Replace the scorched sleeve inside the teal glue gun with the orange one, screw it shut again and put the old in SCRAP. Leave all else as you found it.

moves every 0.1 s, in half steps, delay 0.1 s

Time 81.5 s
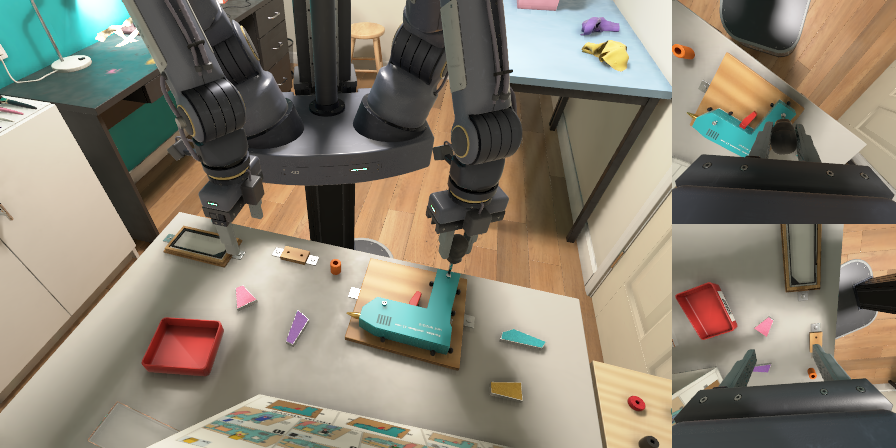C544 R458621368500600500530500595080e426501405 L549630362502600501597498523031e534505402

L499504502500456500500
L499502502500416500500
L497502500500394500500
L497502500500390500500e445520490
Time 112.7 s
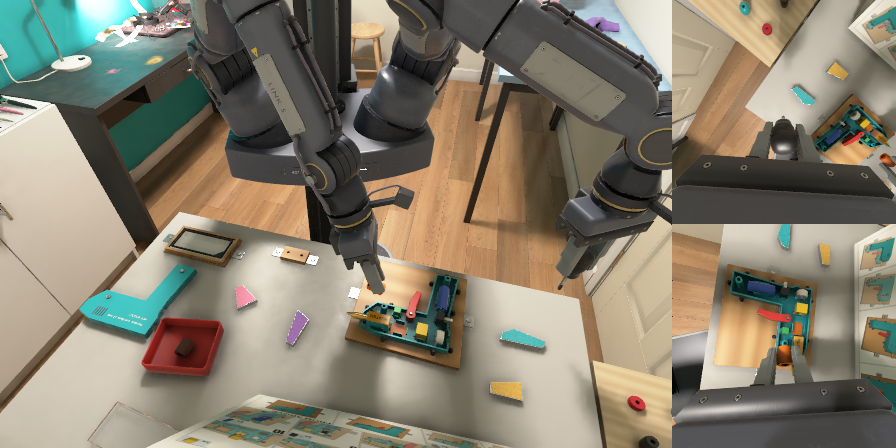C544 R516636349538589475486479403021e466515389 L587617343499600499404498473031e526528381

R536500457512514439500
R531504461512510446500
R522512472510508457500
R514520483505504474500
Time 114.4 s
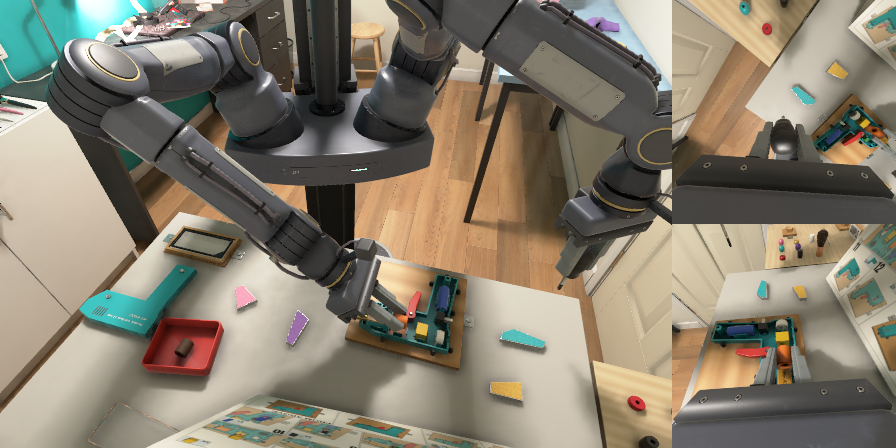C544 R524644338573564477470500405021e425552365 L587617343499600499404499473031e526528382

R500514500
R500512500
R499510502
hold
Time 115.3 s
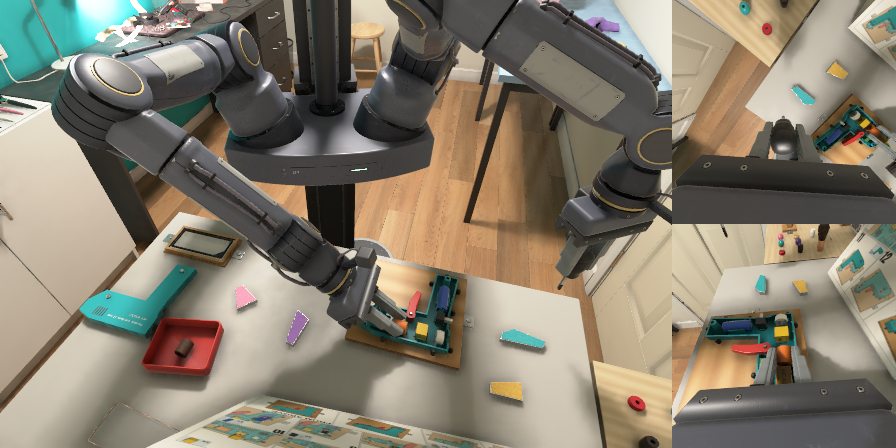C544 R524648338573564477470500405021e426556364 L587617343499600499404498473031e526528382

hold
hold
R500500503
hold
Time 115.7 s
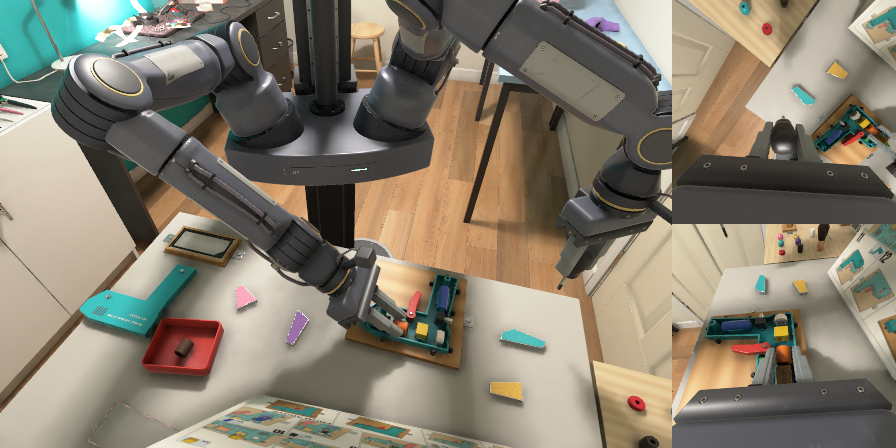C544 R524648338573564477470500405024e425556364 L587617343499600499404499473031e526528382

hold
hold
R499492502
R500482500500500503500
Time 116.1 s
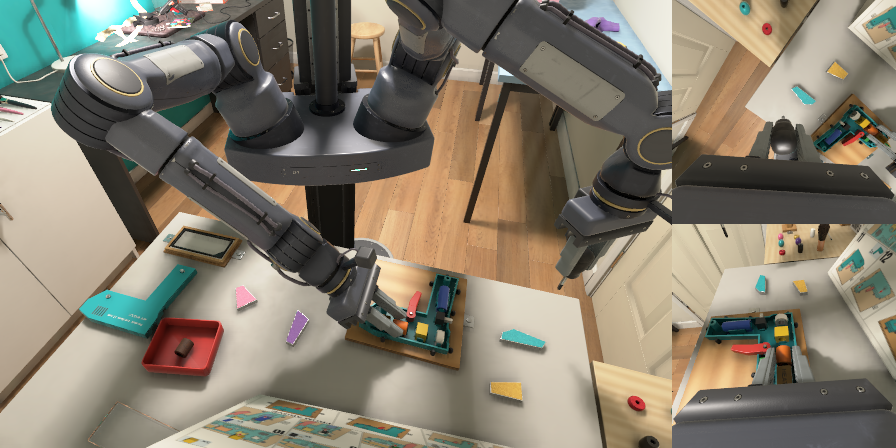C544 R524648338573564477470500405024e426556364 L587617343499600499404499473031e526528382

R500470500502500507500
R500468503505500514540
R499478507509500530540
R501490508513500548540
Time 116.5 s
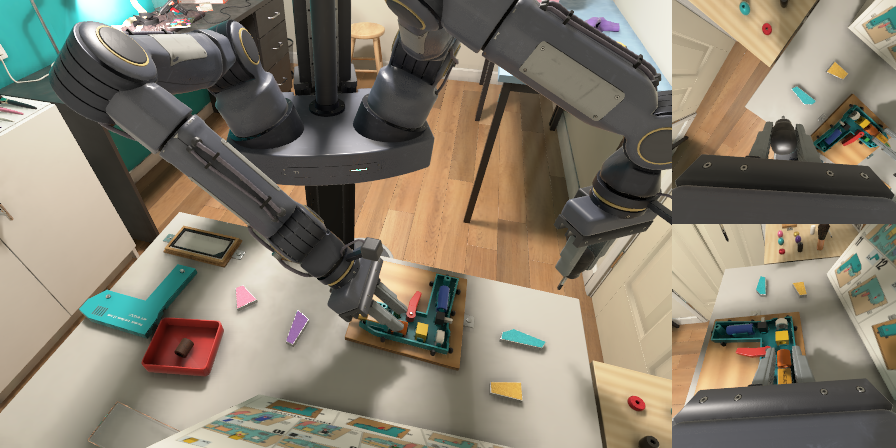C544 R524643338568570479470501405024e429548366 L587617343499600499404499473031e526528382

R501496508517500559540
R498498509520500566540e649440553
R493498509520500566528
R493496509518500565500
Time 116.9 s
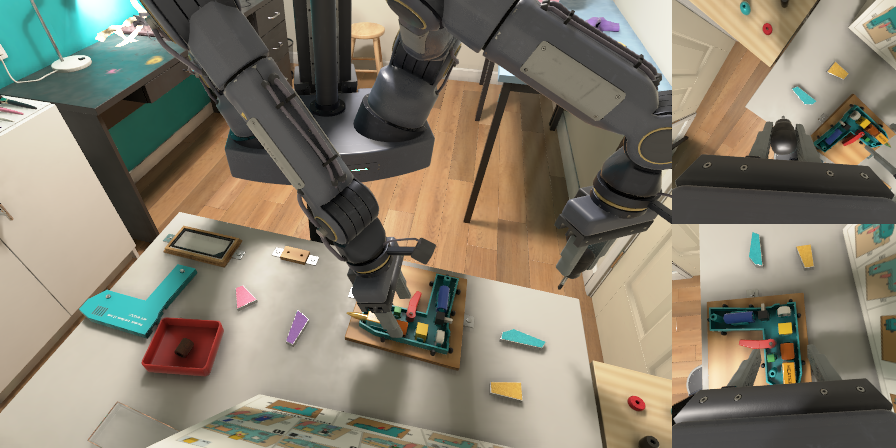C544 R524642339533594490470501405074e457530375 L588617343499600499404498473031e526528382

R495496509515500552500
R497498508509500537500
R495498503504500518500
hold
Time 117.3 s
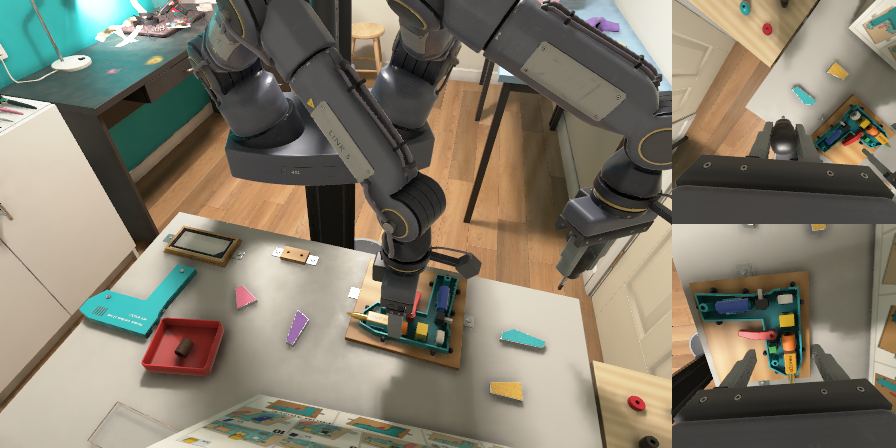C544 R523642341501600500470500405080e477531380 L588617343499600499404498473031e526528382

hold
R498500503500500500500
R498500503
R485500503
R466500504
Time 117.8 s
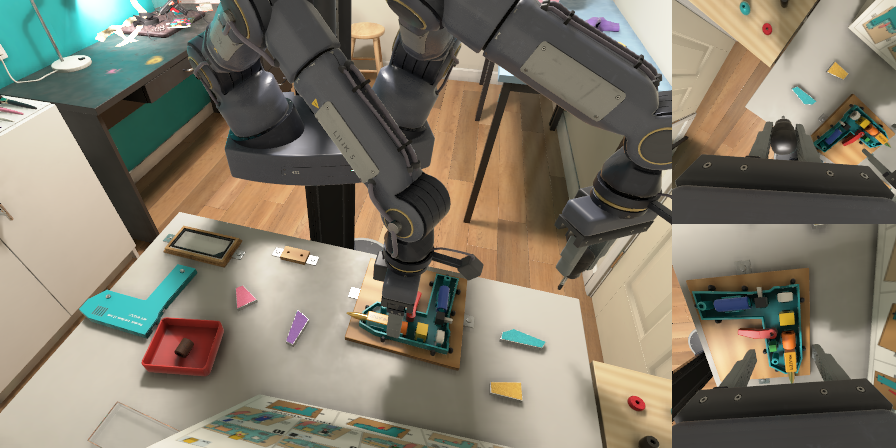C544 R523642341500600500470500405080e478532381 L588617343499600499404498473031e526528382

R434498504
R403498508
R377498508e422464492
R363498510e411466494
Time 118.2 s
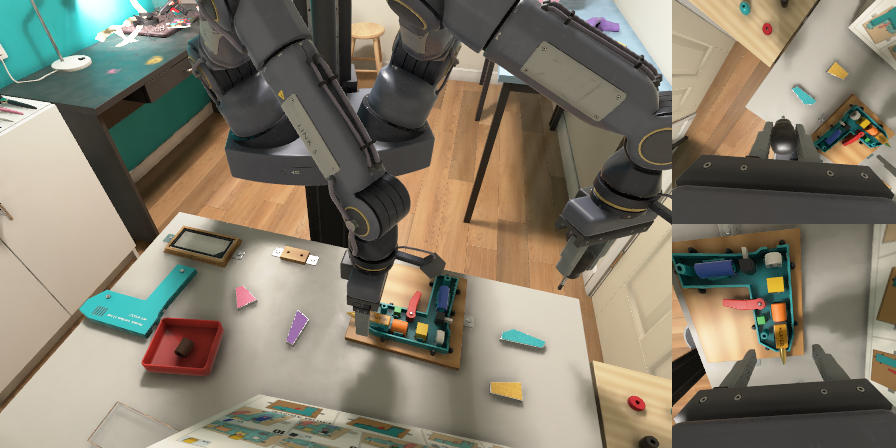C544 R511642342500600500470500405080e471527381 L588617343499600499404498473031e526528382

R357498510e408470497
R358498513
R361498513502498501500
R362498511
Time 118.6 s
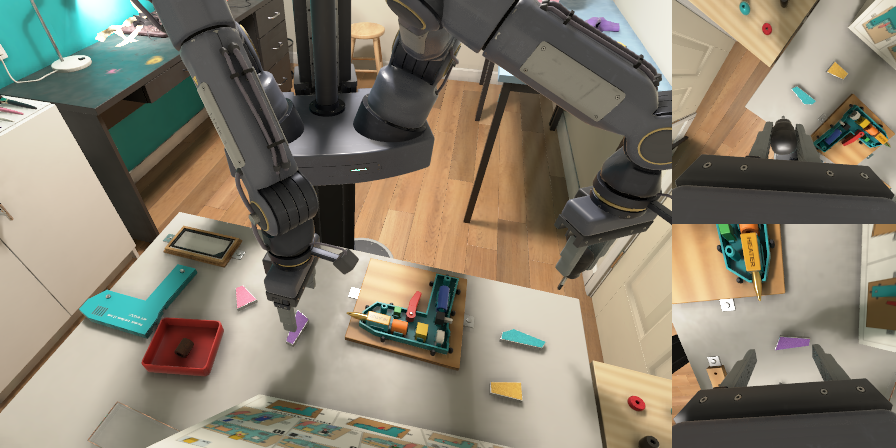C544 R478642344500600500470500405080e452520381 L587617343499600499404498473031e526528382

R356498509
R357498510e405492515
R362498511e406496520
R359500512e410500524
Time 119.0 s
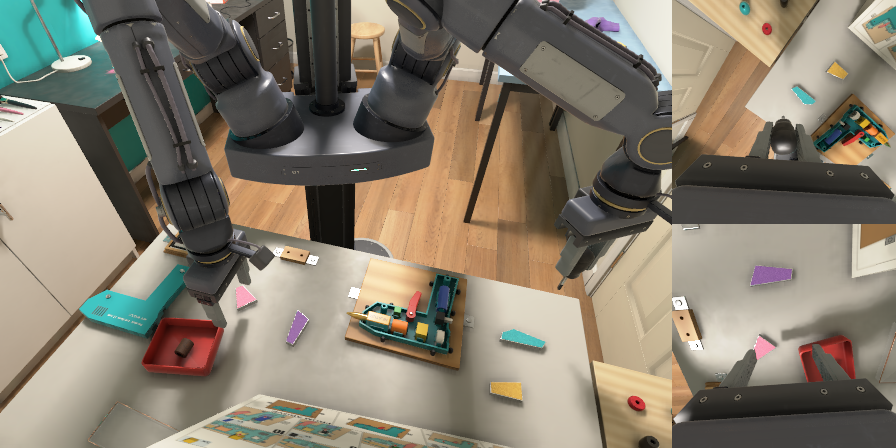C544 R452641346500600500471500404080e433516384 L587617343499600499404498473031e526528382

R362498511e416502526
R363498510e418504527
R360498510
R362500511
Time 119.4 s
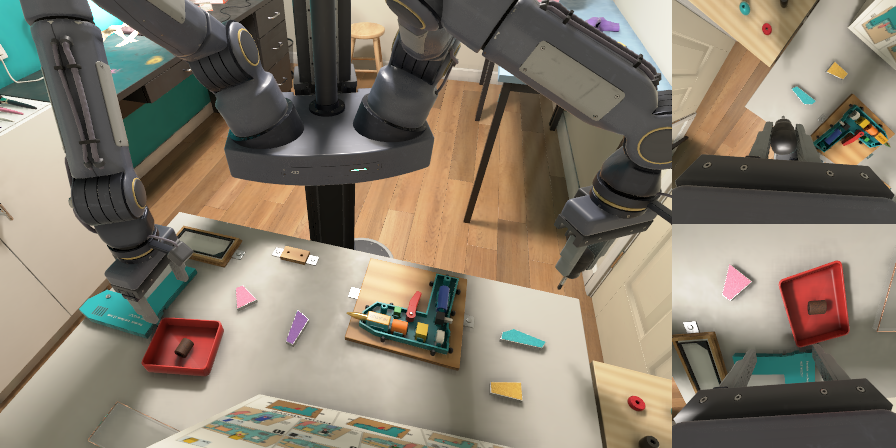C544 R419641349500600500471500404080e414516390 L587617343499600499404499473031e526528382

R376504510
R400508508
R434512507
R472512503
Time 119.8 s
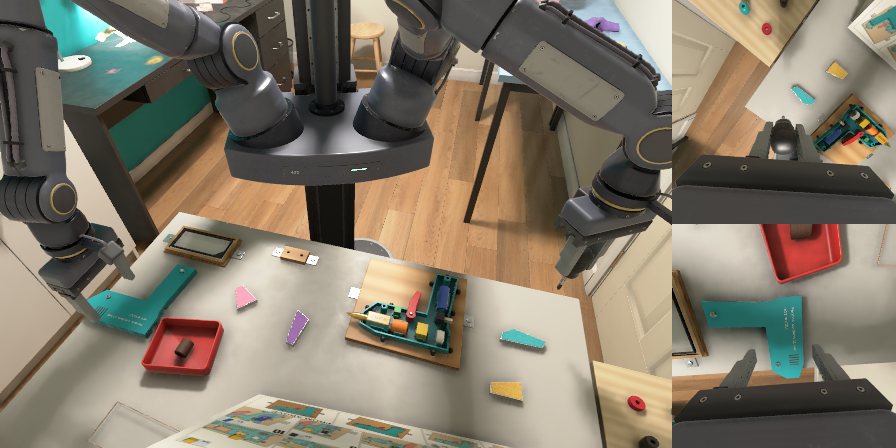C544 R395643351500600500470501404080e401519396 L587617343499600499404499473031e526528381

R494508501
R499502502
hold
hold
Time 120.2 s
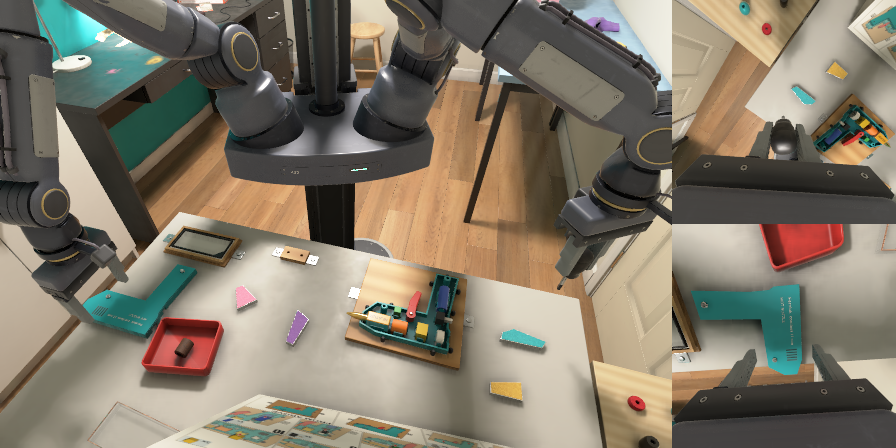C544 R393645351500600500471500404080e399521395 L587617343499600499404499473031e526528381

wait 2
R504496501
hold
R503498502
hold
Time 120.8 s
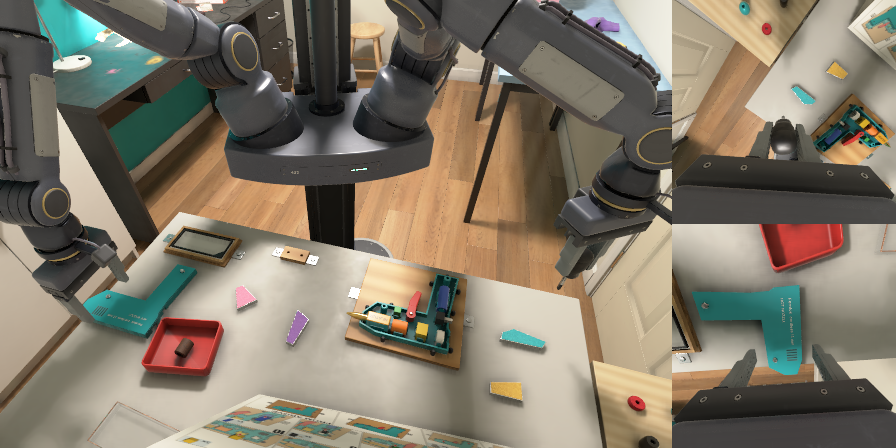C544 R393644351500600500470500404080e400521395 L587617343499600499404499473031e526528381

hold
R502498501
R502500501
R502506501
R500518503
R500530503
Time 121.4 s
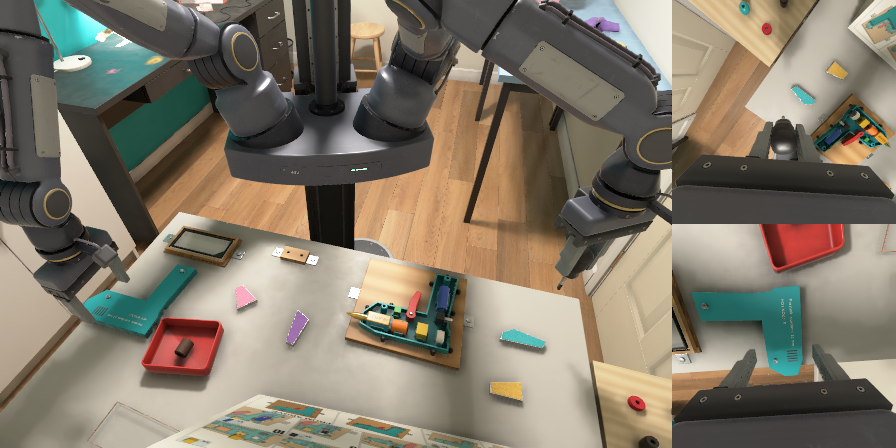C544 R393645351500600500470500404080e400521395 L587617343499600499404499473031e526528381

R500534503
R500532503
R500524503
R502516501
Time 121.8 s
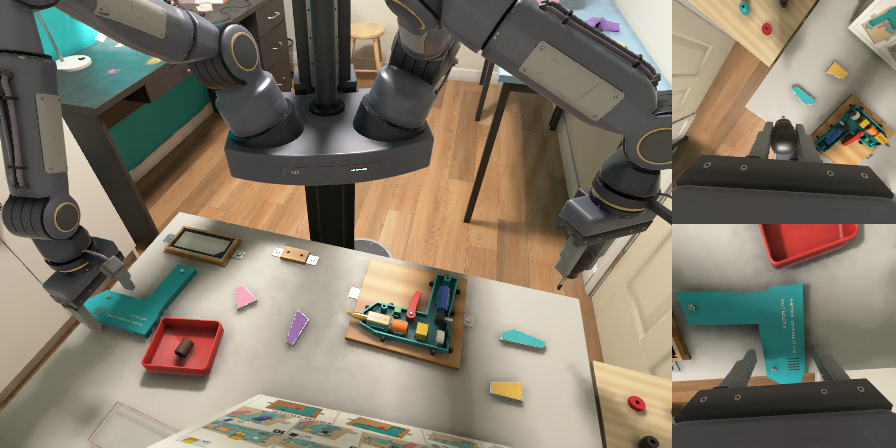C544 R393652351500600501470501404080e399526391 L587617343499600499404499473031e526528381

R502508501
hold
hold
R500498503498500499460
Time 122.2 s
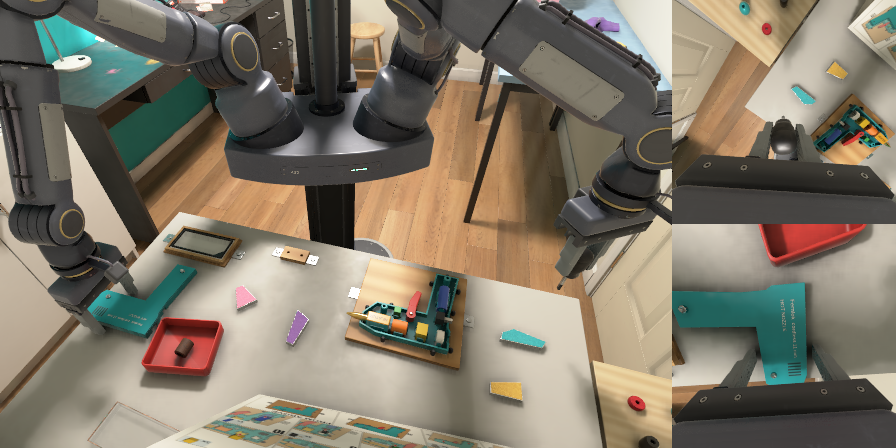C544 R393654351500600501470500404080e399527390 L587617343499600499404499473031e526528382

R500498503498500499460
R502498501500500500460
hold
R502498501499500502460
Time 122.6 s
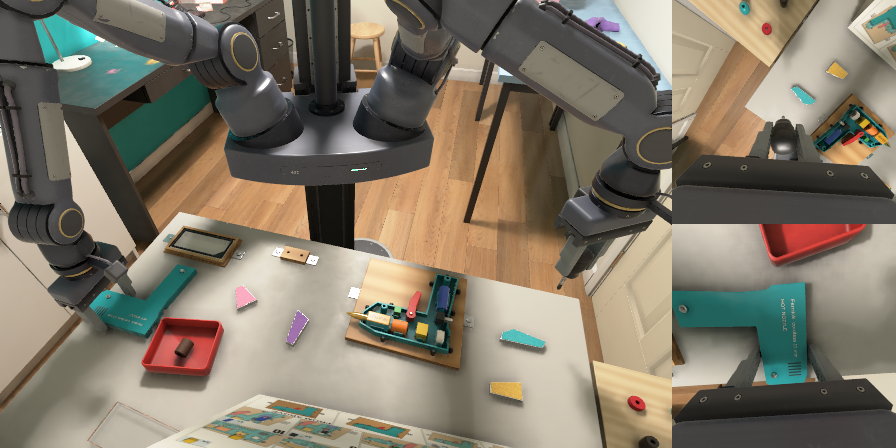C544 R393654351500600500470500404063e398527390 L587617343499600499404499473031e526528381

R500498503500500500490
R500500503500500500490
R500500500500500500490
hold
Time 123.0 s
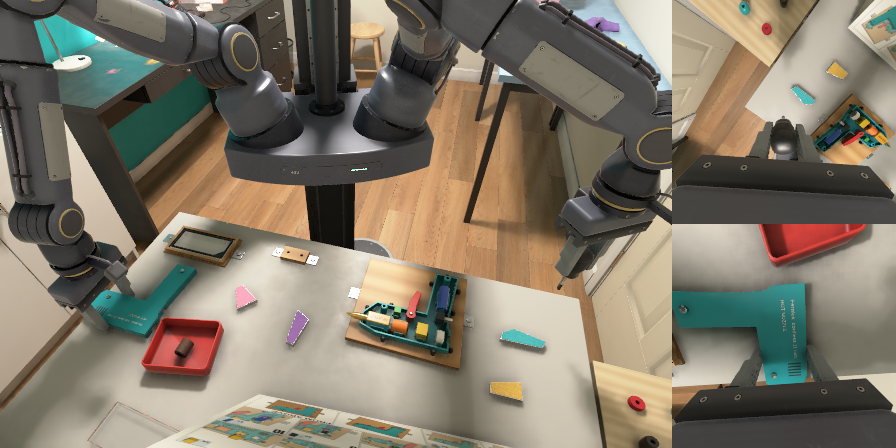C544 R393654351500600500470500404062e399527390 L587617343499600499404499473031e526528381

R500498503
hold
hold
hold
R502492501
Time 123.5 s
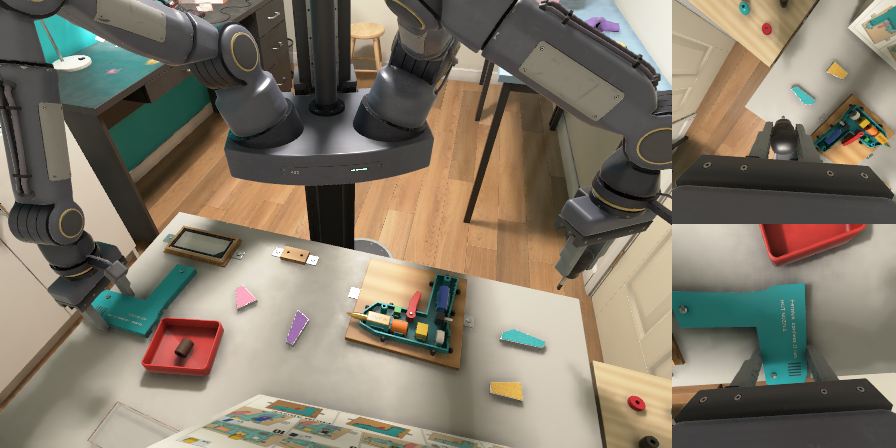C544 R393654352500600500470500404062e399527390 L587617343499600499404499473031e526528381

R502482501e497492510
R502466501e498480519
R500452503e504472524
R510446500e512466524
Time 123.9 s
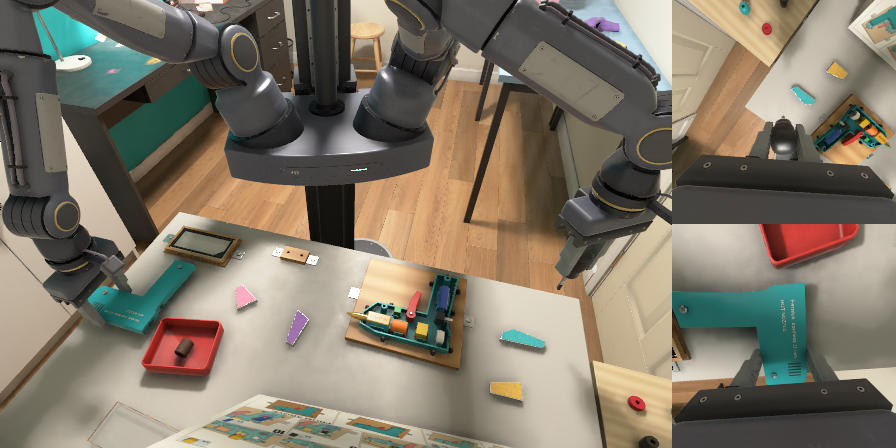C544 R393650351500600500470500404062e398525392 L587617343499600499404499473031e526528382

R524448501e517468521
R552460498e528472507
R582476496e540476491
R609490494e553484478
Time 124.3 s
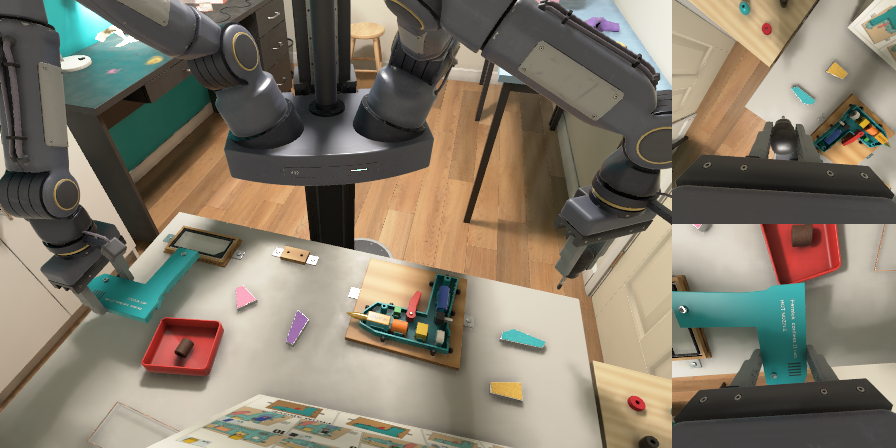C544 R401641351500600500470500404062e402518396 L587617343499600499404499473031e526528382

R622496494e562490472
R629498494e570494469
R631500495e573496468
R629500494e575500469
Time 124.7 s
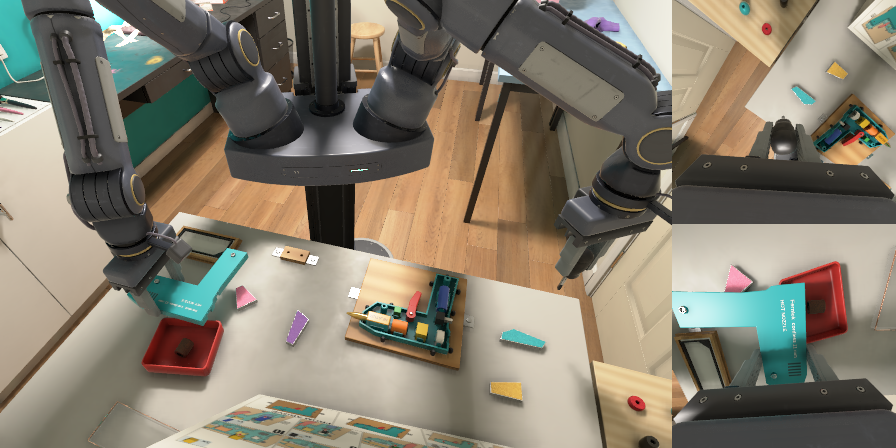C544 R426640349500600500470500404062e415515391 L587617343499600499404499473031e526528382

R632500494e579504470
R629500494e578506475
R630500493e581510477
R627498493e580512482
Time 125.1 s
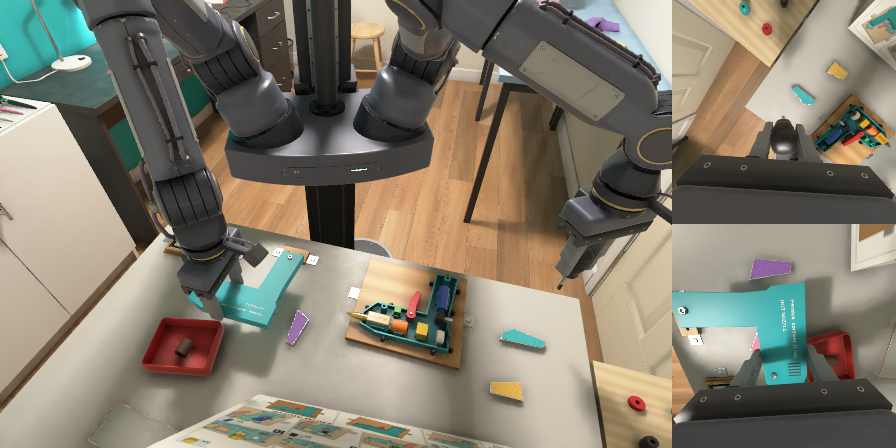C544 R453640347500600500470500404062e431516385 L587617343499600499404499473031e526528382

R629498494e582516483
R629500494e582520486
R630500493e583524488
R632500494e583528491
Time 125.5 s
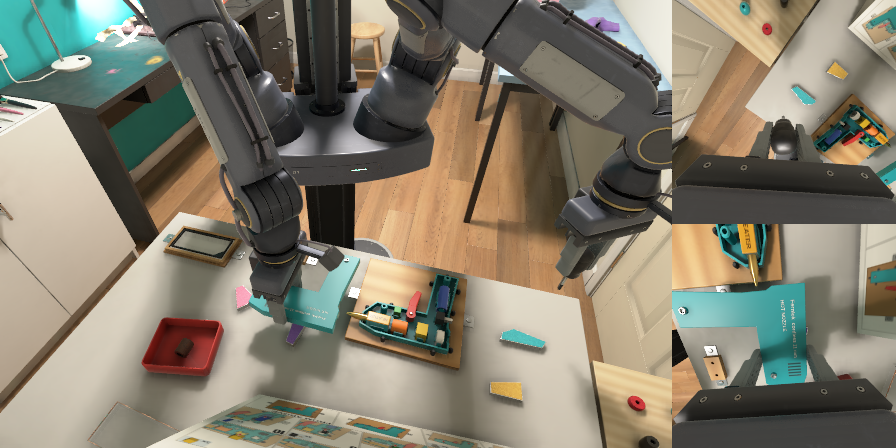C544 R480641345500600501470500405062e448518382 L587617343499600499404499473031e526528382

R626500494e579532493
R627500493e579538496
R622500494e574540499
R611502495e567542499
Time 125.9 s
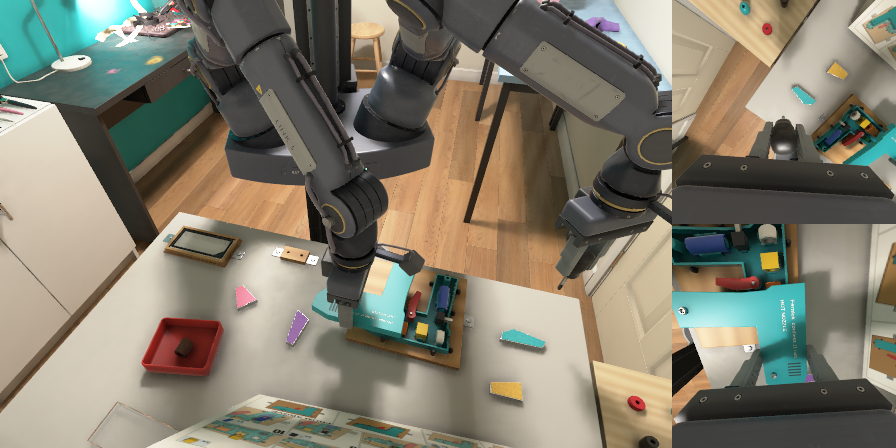C544 R507641342500600501470501405062e466525380 L587617343499600499404498473031e526528382

R586506496e554540499
R557512499e538534497
R528516499e524526496
R511512499e509516495
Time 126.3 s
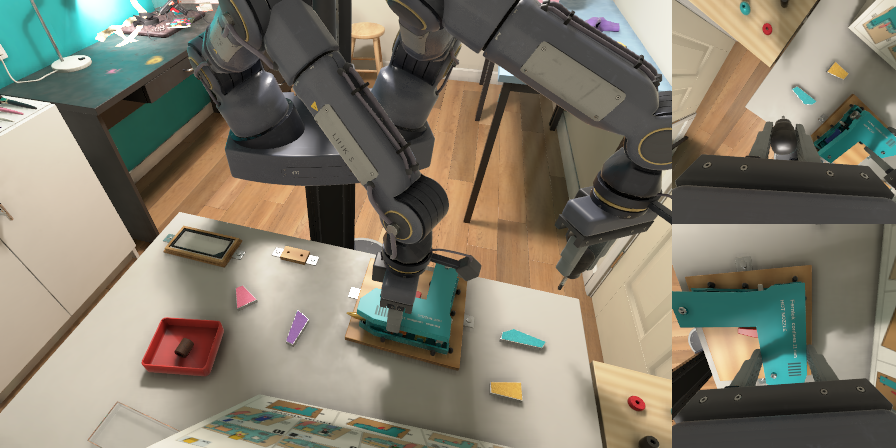C544 R523643341500600501470500404062e478532380 L588617343499600499404498473031e526528382

R500510500
hold
hold
R499498502
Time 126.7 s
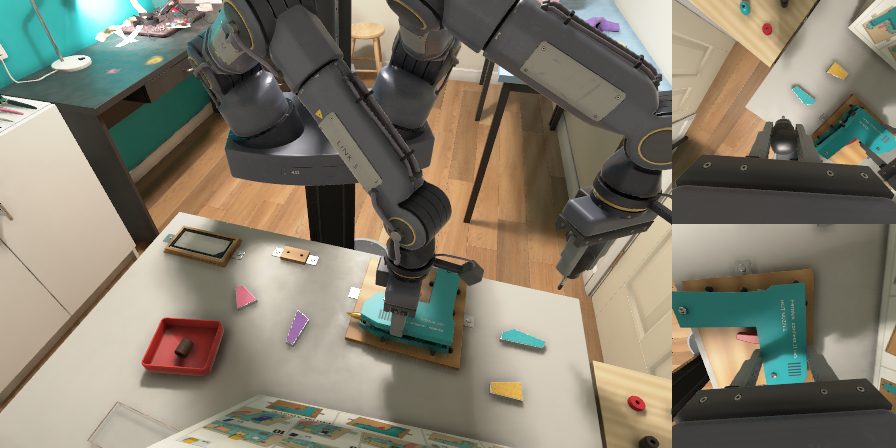C544 R524645341500600500470500404062e479535380 L588617343499600499404498473031e526528382

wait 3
R496498502
hold
R496498502
hold
hold
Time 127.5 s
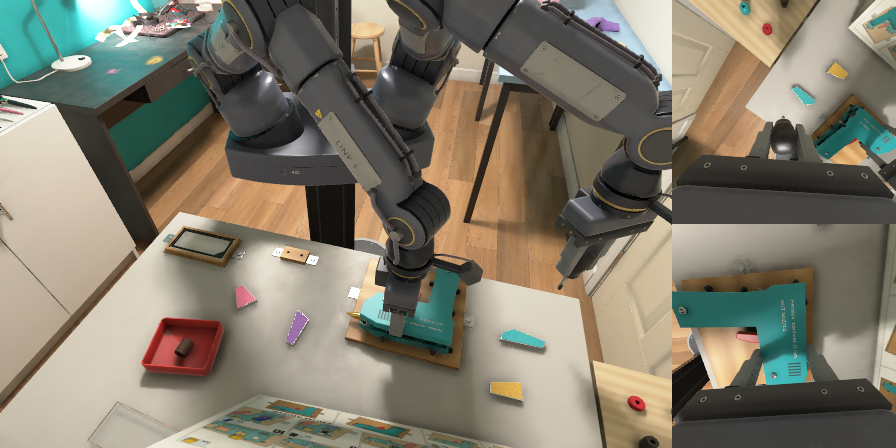C544 R524645341500600500470500404062e479534380 L587617343499600499404498473031e526528382

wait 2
R498500499
R498502499
R497504500
R498504503
hold
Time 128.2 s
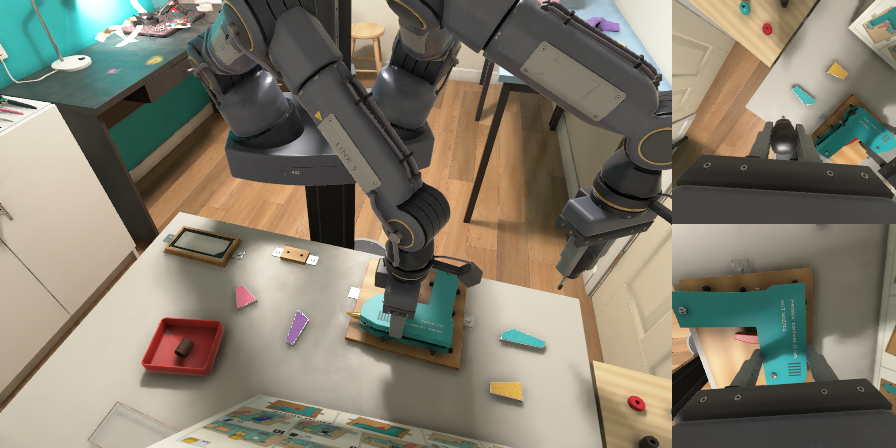C544 R524646341500600500470500404062e479535379 L587617343499600499404498473031e526528382

R499500502
R499500502
hold
hold
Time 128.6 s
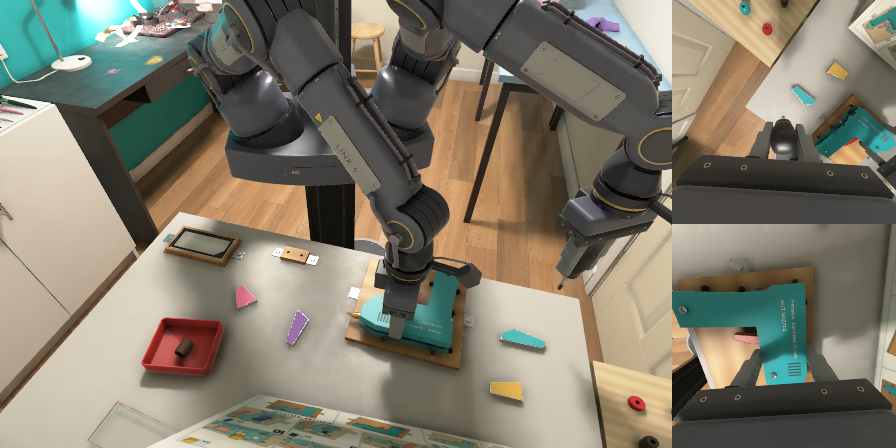C544 R524646341500600500470500404062e479535379 L587617343499600499404498473031e526528382

R499500502
R499502502
R499504502
R498504503
R498504503
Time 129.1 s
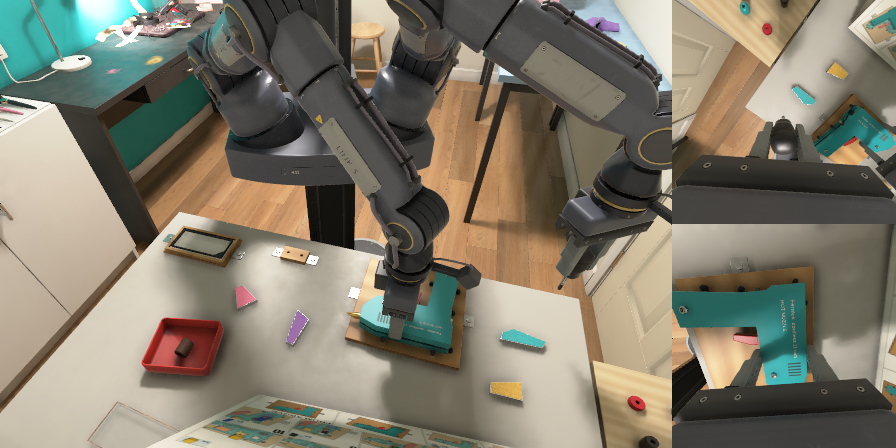C544 R524647341500600500470500404062e479536379 L587617343499600499404498473031e526528382

R499504502
hold
R499500502499500502515
hold
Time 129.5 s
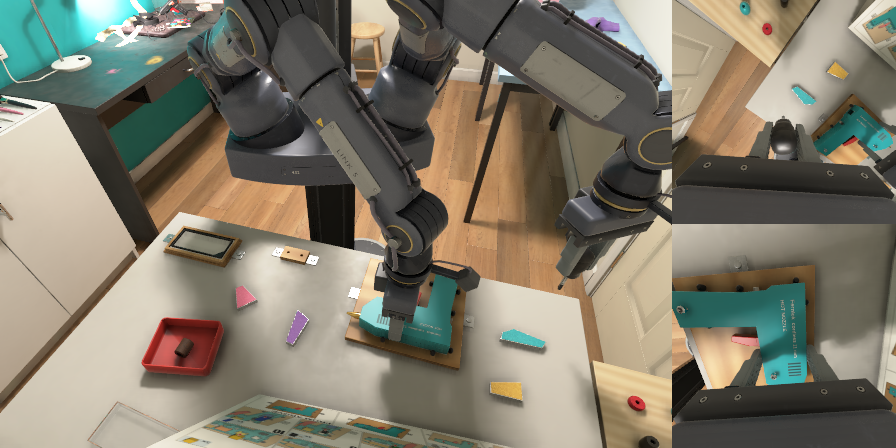C544 R524648341500600500470500405062e480536379 L587617343499600499404498473031e526528382

hold
hold
hold
hold
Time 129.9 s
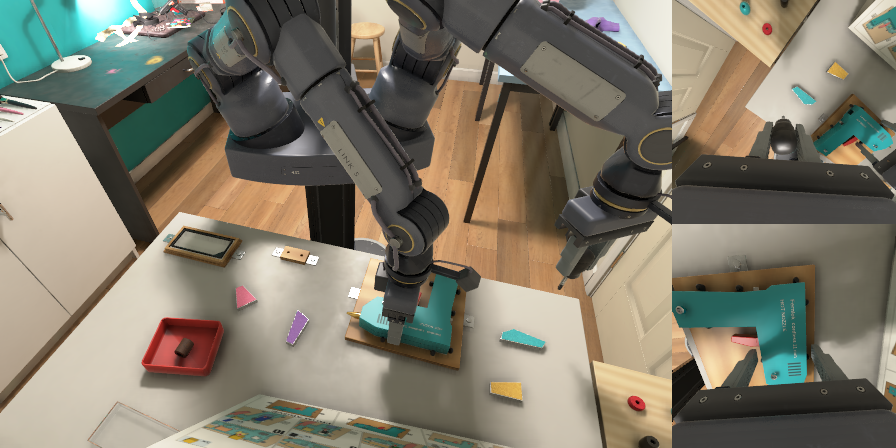C544 R524648341499600500470500405077e480536379 L587617343499600499404498473031e526528382

R499482502
R498466503500498497500 L498498503
R491456505499486494500 L489498507
R482456506501472493460 L479498511500498500500
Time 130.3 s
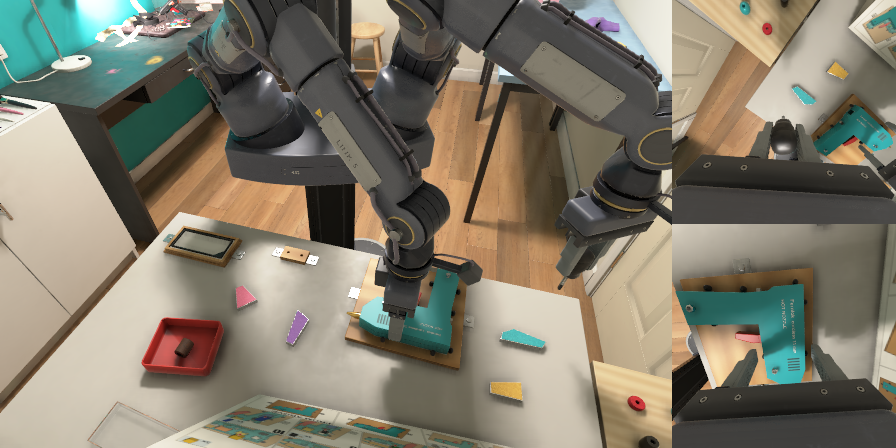C544 R524644341501600500472500404077e479534380 L587617343499600499404498473031e526528382

R468464508499450489460 L457498520500496500500
R460474512498434483460 L439498526500496500500
R453478514493424479500e399480480 L423500537500496500500
R455480516492422478464e395490479 L418500540500494500500
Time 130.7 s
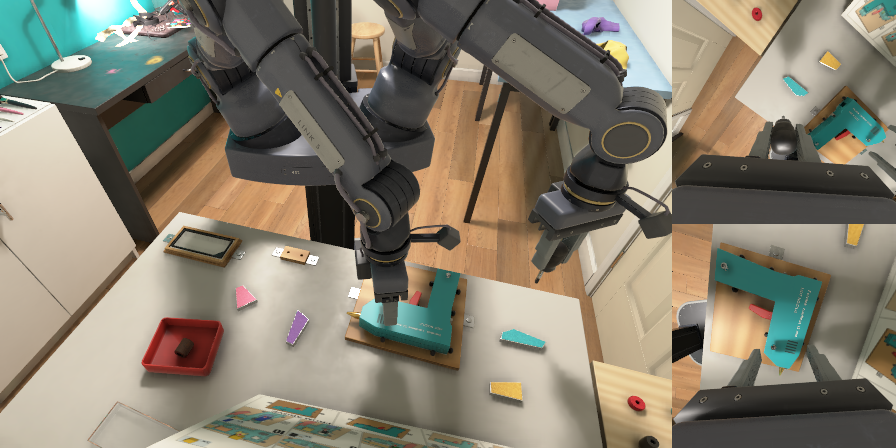C544 R517637343510599500510499400059e467527379 L578618347499600499404498471031e520526385

R452480516489418479500e391494483 L411502542500492500500
R452480516486418479500e393500488 L412502541500492500500
R452482516482418478500e391506493 L418504540502494501500
R455482516479422478500e393514498 L429508536502496501500
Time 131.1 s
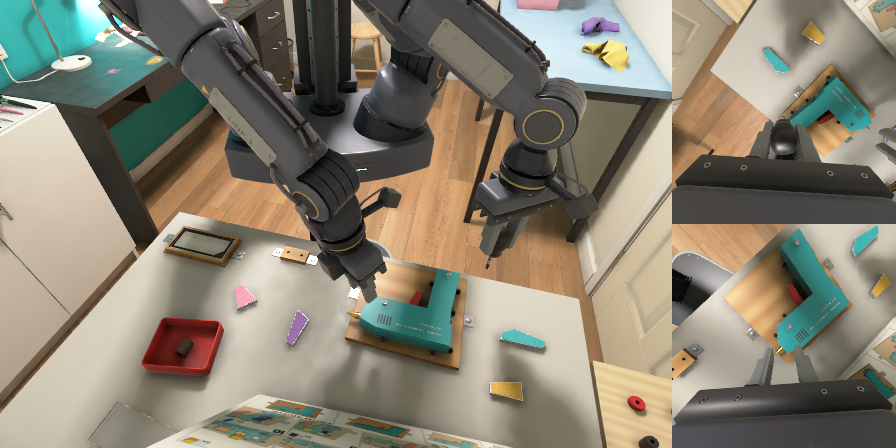C544 R507633346525597501562484423030e444525376 L560618356499600499406498466031e506523395

R455482516476422479500e389520502 L445518528500496500500
R453480514472422478500e388526507 L461524520
R455480516470424477500e391532513 L481524511500498500500
R455482516467426477500e392540517 L493518505
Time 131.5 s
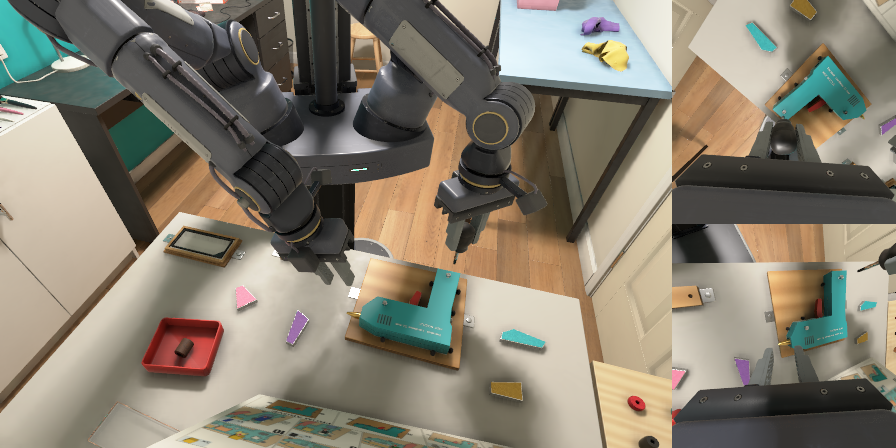C544 R498629349540592501588462472030e422528377 L550622361499600499407499463031e497523402

R455482516464426477500e392546525
R455480516462428478500e395554530
R454480517457428477500
R452480516456430476500
